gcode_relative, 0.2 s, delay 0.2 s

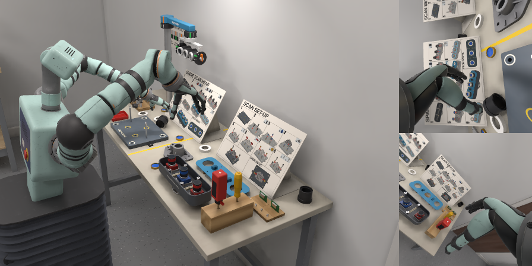R 391 -404 1264, 0 1 -100, 100 0 0, 81, tips 13 -10 103, 18 89 104, 3 90 105. L 631 341 941, 33 46 -82, -80 59 1, 66, tips 13 0 105, 17 -79 105, 3 -78 105. Base. Camera -122 -1349 1746, 45 77 -46, 86 -50 1

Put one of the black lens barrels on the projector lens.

T2 G91 G1 X10.3 Y20.1 Z-25.5 A4.3 B-4.0 C-4.1 S66.6
